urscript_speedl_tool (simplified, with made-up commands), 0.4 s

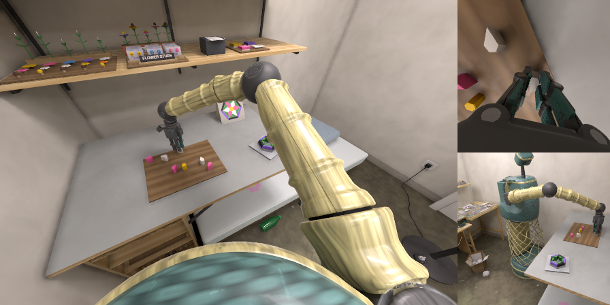R -297 598 666, -1 100 0, 27 0 96, 18. Base. Head -10 44. Camera 653, 0 70 72, 100 0 0

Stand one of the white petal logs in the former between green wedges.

speedl(in_tool([0.003, -0.001, -0.012, 0.00, 0.00, 0.00]), a=5)
rq_move(226)
set_base([0.000, 0.000, 0.000])
set_head([0.00, 0.00])
